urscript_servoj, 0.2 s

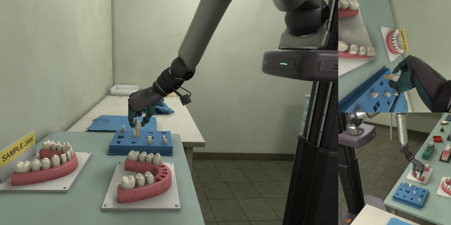R joints -33 68 -32 106 -5 -30 2, 580 4 121, 19 -44 -88, 92 40 0, 9, tips 15 29 124, 16 61 125, 6 44 64, -10 41 58, -22 41 52. Torso joints 918. Base. Camera 529 755 352, -7 -97 -24, -100 6 4
servoj([-0.5709, 1.1891, -0.5514, 1.8585, -0.0872, -0.5252, 0.0325])
rq_move(232)
set_thumb([0.015, 0.029, 0.124])
set_index([0.016, 0.061, 0.125])
set_middle([0.006, 0.044, 0.064])
set_ring([-0.010, 0.041, 0.058])
set_little([-0.022, 0.041, 0.052])
set_torso([0.918])
set_base([0.000, 0.000, 0.0000])

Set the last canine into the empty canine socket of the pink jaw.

servoj([-0.5399, 1.1614, -0.5102, 1.9017, -0.2647, -0.6560, -0.0175])
rq_move(255)
set_thumb([0.016, 0.037, 0.122])
set_index([0.017, 0.053, 0.123])
set_middle([0.006, 0.045, 0.063])
set_ring([-0.010, 0.042, 0.057])
set_little([-0.021, 0.041, 0.052])
